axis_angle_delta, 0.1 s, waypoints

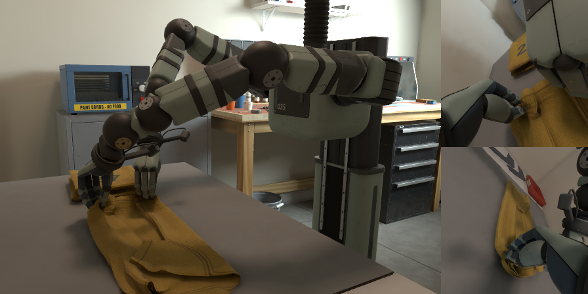R 520 -26 38, 1 0 -100, 50 86 0, 0, tips 13 37 104, 17 48 105, 4 46 106, -10 41 102. L 639 -27 37, 1 -7 -100, -40 91 -6, 1, tips 13 -30 105, 18 -43 105, 7 -44 106, -11 -38 102. Base. Camera 795 774 310, -49 -85 -19, -87 50 1

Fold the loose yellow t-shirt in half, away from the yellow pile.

right position: 0.0 1.2 1.6; rotation: 0.97 -0.21 -0.09 1.6; thumb: 0.3 2.8 -1.7; index: 0.0 -1.6 -0.7; middle: 0.0 -1.2 -0.6; ring: 0.0 0.0 -0.1
left position: 0.0 1.2 1.6; rotation: 0.98 -0.08 -0.17 2.5; gripper: 0.0; thumb: 0.4 -3.2 -1.7; index: -0.2 1.8 -0.9; middle: -0.3 1.1 -0.6; ring: 0.0 0.0 0.0
base: 0.0 0.0 0.0
